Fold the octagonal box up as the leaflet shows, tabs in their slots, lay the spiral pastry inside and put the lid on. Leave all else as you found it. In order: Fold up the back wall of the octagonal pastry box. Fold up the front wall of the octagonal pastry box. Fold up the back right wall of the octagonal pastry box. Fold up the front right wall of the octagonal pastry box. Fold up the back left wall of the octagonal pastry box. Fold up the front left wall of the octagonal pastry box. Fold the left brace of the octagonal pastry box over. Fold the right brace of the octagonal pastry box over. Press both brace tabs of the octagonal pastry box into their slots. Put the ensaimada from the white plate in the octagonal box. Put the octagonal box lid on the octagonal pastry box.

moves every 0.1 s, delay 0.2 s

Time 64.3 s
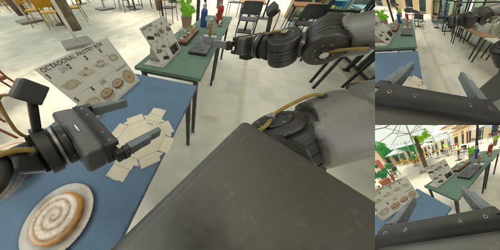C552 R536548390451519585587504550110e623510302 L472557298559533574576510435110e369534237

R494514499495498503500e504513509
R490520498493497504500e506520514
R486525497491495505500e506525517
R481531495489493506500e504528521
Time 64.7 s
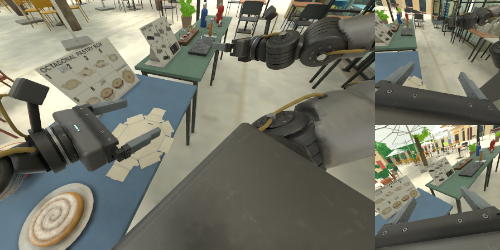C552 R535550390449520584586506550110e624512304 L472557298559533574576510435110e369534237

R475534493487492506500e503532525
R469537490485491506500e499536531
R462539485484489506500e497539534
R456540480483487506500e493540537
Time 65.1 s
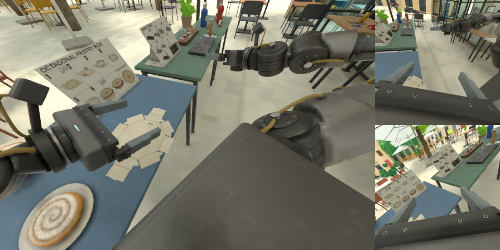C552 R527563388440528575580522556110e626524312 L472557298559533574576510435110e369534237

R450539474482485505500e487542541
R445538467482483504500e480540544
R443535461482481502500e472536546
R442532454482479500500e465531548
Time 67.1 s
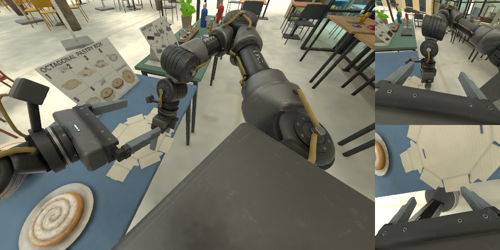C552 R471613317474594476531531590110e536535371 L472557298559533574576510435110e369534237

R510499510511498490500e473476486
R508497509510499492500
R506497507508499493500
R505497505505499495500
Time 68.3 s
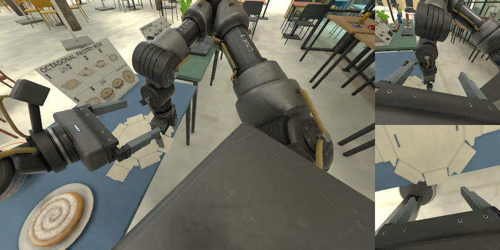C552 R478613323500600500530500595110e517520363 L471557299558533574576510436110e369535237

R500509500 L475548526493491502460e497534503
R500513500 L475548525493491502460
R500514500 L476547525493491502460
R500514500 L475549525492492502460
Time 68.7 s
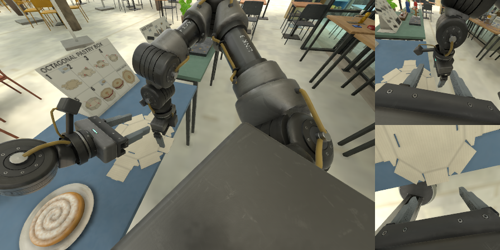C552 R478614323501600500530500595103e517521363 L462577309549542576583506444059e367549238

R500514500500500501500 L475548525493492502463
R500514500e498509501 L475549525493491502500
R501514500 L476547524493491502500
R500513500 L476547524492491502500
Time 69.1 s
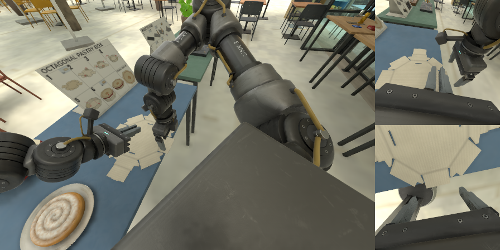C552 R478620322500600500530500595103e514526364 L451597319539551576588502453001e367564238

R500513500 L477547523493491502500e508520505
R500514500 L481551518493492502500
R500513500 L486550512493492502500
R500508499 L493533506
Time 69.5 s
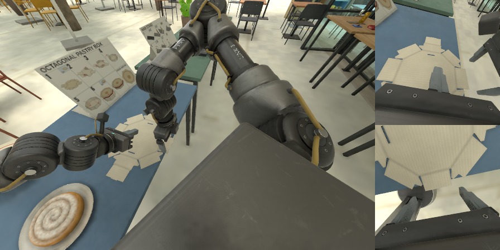C552 R478625323500600500530500595103e513529365 L442616329528560575593500464000e370573240

hold
L500500500
hold
hold
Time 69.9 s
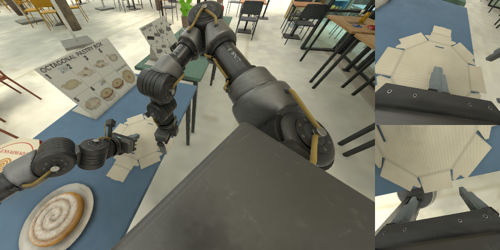C552 R478628322500600500530500595103e512532365 L439627331523564573595500470000e373580241

L500500500
R500501501 L500501500
R501506501 L501507500
R501512501 L501514501
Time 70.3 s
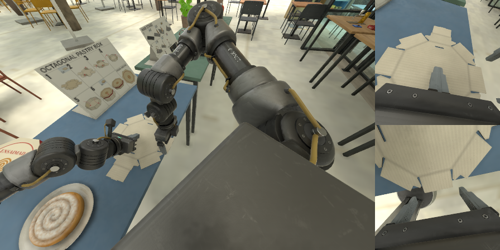C552 R478628322500600500530500595103e512532365 L439627331523564573595500470000e373580241

R501517501 L501515502
R500518501 L500512501
R500514500 L500510500
R500508499 L499508499
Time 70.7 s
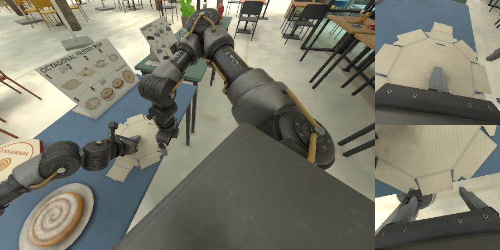C552 R478633323500600500530500595103e511536366 L439632332523564573595500470000e374583240

R500505499 L500505499
R500503500500500500479 L500502500
hold
hold
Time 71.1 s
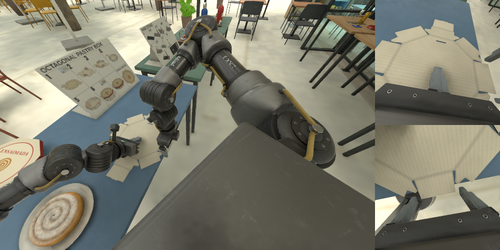C552 R478637323500600500530500595103e510540367 L439635332523564573595500470000e374586239

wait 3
R500500500500500500496
hold
hold
R499492500
R498483501
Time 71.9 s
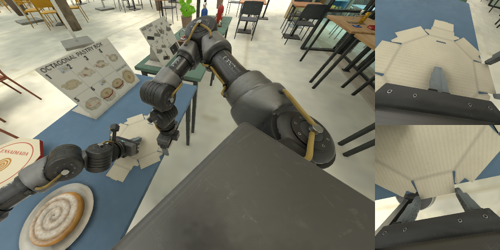C552 R478637323500600500530500595085e510541367 L439635332523564573595500470000e374586239

R495479502
R494484501
hold
hold
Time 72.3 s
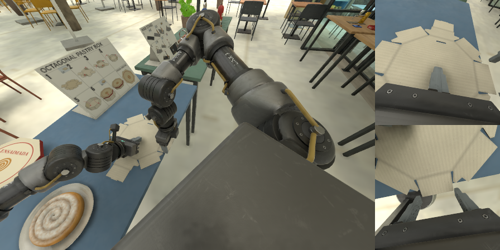C552 R477632323500600500530500595081e511536366 L439635332523564573595500470000e374586239

hold
L500500500500500500500
hold
hold
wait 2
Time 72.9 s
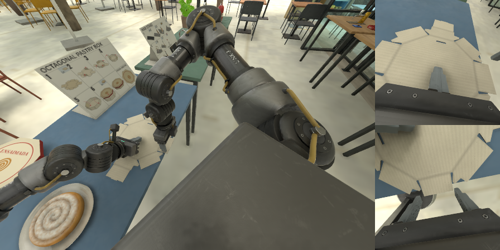C552 R476630323500600500530500595081e511535366 L439635332523564573595500470000e374586239

R493492503
R486485505
R482485506
R482490506
R482496506
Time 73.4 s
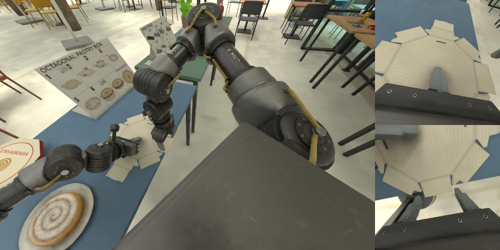C552 R474627324500600500530500595081e511532365 L439635332523564573595500470000e374586239

R483499506
R486501504
R489501503500500500514
R494501502
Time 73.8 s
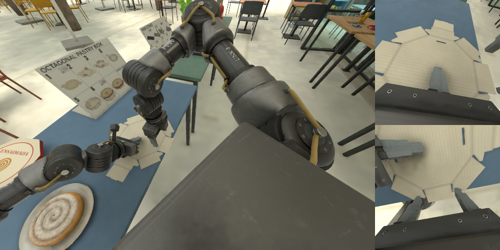C552 R467624327500600500530500595081e508531364 L439635332523564573595500470000e374586239

R498498501
R500492500
R500487503
R501488521
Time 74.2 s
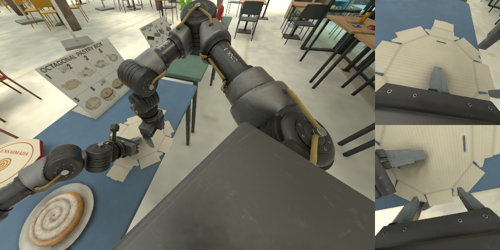C552 R464624328500600500530500595095e507531363 L439635332523564573595500470000e374586239

R502492541500500500508
R501496554e526498508
R496498555e517499505
R481499547e497501499
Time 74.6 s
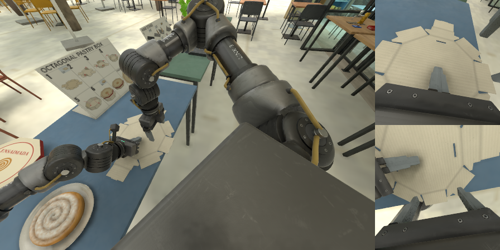C552 R464620336500600500530500595099e513529365 L439635332524564573595500470000e374586240

R465500537e477502493
R452500527
R446500521
R444500515
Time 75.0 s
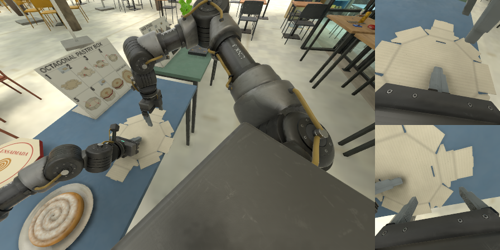C552 R457619355500600499530501595103e513529365 L439634332523564573595500470000e374586239

R443501510
R444501499
R444502488
R447502476
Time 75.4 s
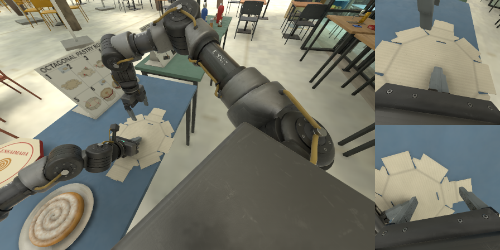C552 R435619362500600499530501595103e493531356 L439635332523564573595500470000e374586239

R450503470
R453506468
R458512471
R473523481
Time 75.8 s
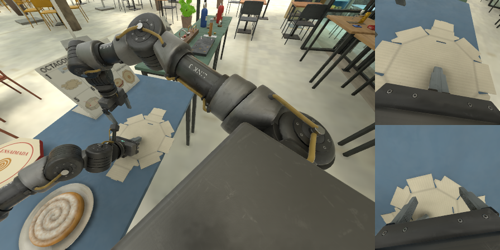C552 R414620355500600499530501595103e473536340 L439635332523564573595500470000e374586239

R490531493
R499530501
R501523502
R500515500
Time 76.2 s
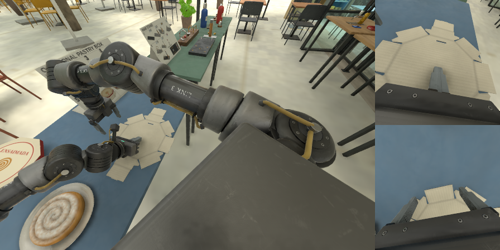C552 R403628347500600500530500595103e461546326 L440635332524564573595500470000e375586240

R499509499
R500505500
R501503500500500500479
R501500501
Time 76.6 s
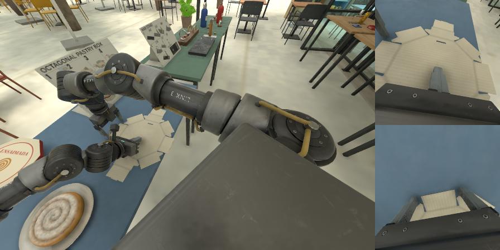C552 R403636347500600500530500595103e461551326 L439635332523564573595500470000e374586239

R500499500
hold
hold
hold
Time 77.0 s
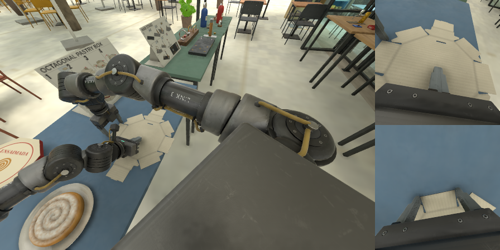C552 R403636347500600500530500595082e460551326 L439635332523564573595500470000e374586239

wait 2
R500500500500500500521 L500502500
L500504500
R500502500 L500505500
R500503500
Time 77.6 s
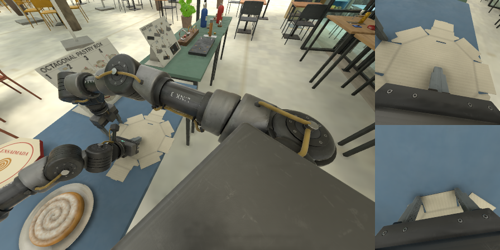C552 R403636347500600500530500595084e460551326 L439635332524564574595500470000e374586239

R500504500
R500504501500500500479
hold
R500502501
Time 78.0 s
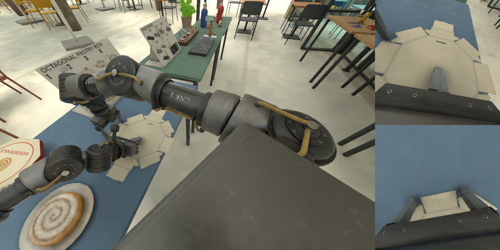C552 R403637347500600500530500595103e460552326 L439635332524563574595500470000e374587239

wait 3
R500502501500500500496
hold
hold
R501494501
R502486500
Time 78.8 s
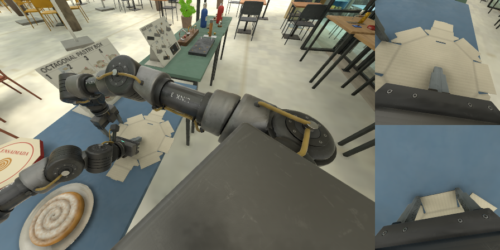C552 R403637347500600500530500595085e460552326 L439635332524563574595500470000e374587239

R505480499
R508479498
R512482497
R514485496
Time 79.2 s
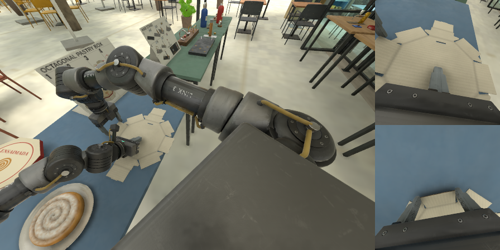C552 R404632346500600500530500595085e462548328 L439635332524563574595500470000e374587239

R517488495
R518492495
R518496494
R518500495
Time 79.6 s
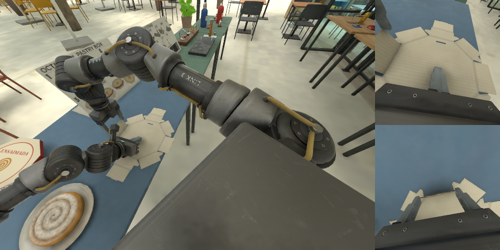C552 R410626345500600501530500595085e468540336 L439635332524563574595500470000e374587239

R515503496
R511504497499500500510
R506503498
R502501500500500499500
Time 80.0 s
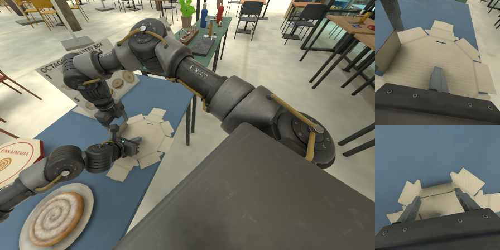C552 R416625343500600500530500595085e475538343 L439635332524563574595500470000e374587239

R500494501
R501487503e502486498
R511488517e512482506
R523492535500500500508e522486516
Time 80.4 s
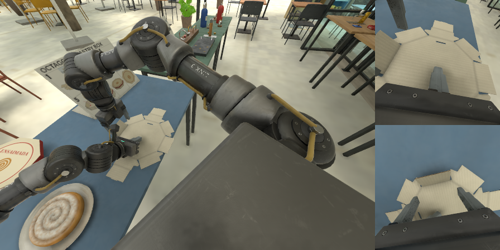C552 R418624342500600500530500595095e476537344 L439635332524563574595500470000e374587239

R532497545e531492524
R537499543
R544500527
R550499510
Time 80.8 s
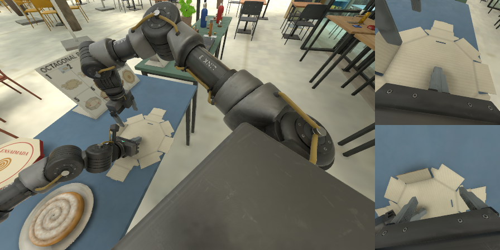C552 R427621356500600500530500595103e484531349 L439634332524563574595500470000e374587239

R554499495
R555500486
R553501481
R551501477e541495513
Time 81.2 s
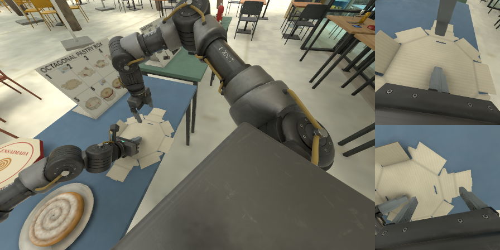C552 R447620359500600501530499595103e502529361 L439634332524563574595500470000e374587239

R544501469e531495508
R536502460e518497504
R528502452e504498500
R522503448e492498498
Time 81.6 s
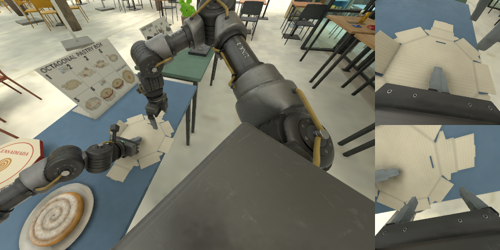C552 R465621350499600501530499595103e519528367 L439635332524563574595500470000e374587239

R518506448e481500495
R516512453e474506494
R510523470e477516498
R504532488e484526502
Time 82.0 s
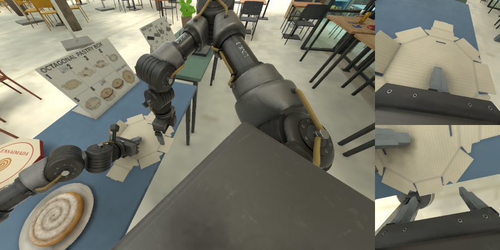C552 R476622328499600501530499595103e517527366 L439635332524563574595500470000e374587239

R500532499e491527504
R499524501e494520503
R499515500
R500509500
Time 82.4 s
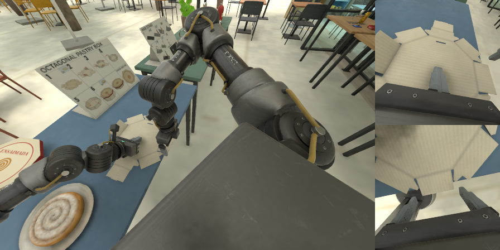C552 R478634323500600500530500595103e510535366 L439635332524563574595500470000e374587239

R500505501
R500503501500500500479
hold
hold
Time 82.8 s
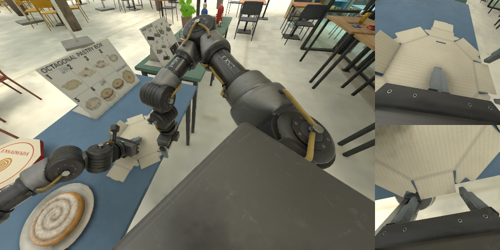C552 R478638323500600500530500595103e509540366 L439635332524563574595500470000e374587239

R499499500
hold
hold
R499500500500500500496
